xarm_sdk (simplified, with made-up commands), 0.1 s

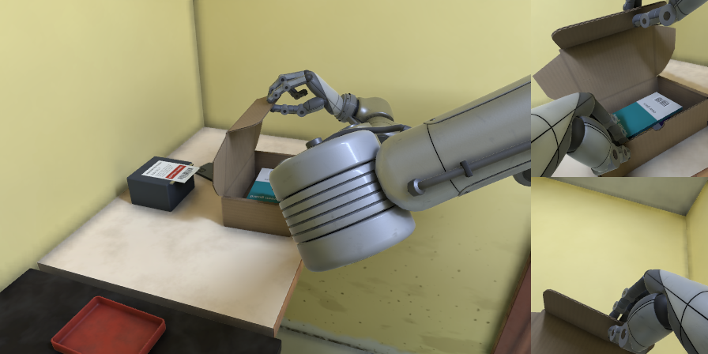R 643 -180 241, 89 34 -30, 31 2 95, 6, tips 17 40 134, 25 61 135, 7 62 135, -11 46 60. L 565 -80 71, 9 -34 -93, -99 3 -11, 0, tips 17 -43 134, 23 -56 135, 7 -55 135, -11 -47 60. Base. Camera 378 637 544, 29 -82 -50, -94 -33 -1
right.set_servo_cartesian([643.0, -180.4, 240.7, 107.3, -5.3, 109.5])
right.set_gripper_position(45)
right.move_thumb(16.8, 39.8, 133.6)
right.move_index(25.4, 61.4, 135.4)
right.move_middle(6.9, 61.6, 135.3)
right.move_ring(-10.9, 46.2, 60.3)
left.set_servo_cartesian([565.1, -80.4, 70.9, -173.2, -19.9, -94.1])
left.set_gripper_position(0)
left.move_thumb(17.3, -42.6, 133.6)
left.move_index(22.8, -56.5, 135.2)
left.move_middle(6.8, -55.5, 134.5)
left.move_ring(-10.8, -47.1, 60.1)
base.move(0.0, 0.0, 0.0)

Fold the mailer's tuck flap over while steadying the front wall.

right.set_servo_cartesian([629.1, -180.7, 262.0, 110.3, -6.2, 109.2])
right.set_gripper_position(205)
right.move_thumb(15.3, 30.6, 133.6)
right.move_index(25.4, 74.1, 134.3)
right.move_middle(6.9, 72.4, 134.7)
right.move_ring(-10.9, 43.6, 67.0)
left.set_servo_cartesian([565.2, -80.1, 70.9, -173.2, -19.9, -94.1])
left.move_thumb(12.3, -67.1, 122.6)
left.move_index(21.0, -38.1, 126.3)
left.move_middle(6.2, -49.9, 131.9)
left.move_ring(-10.8, -47.2, 60.1)
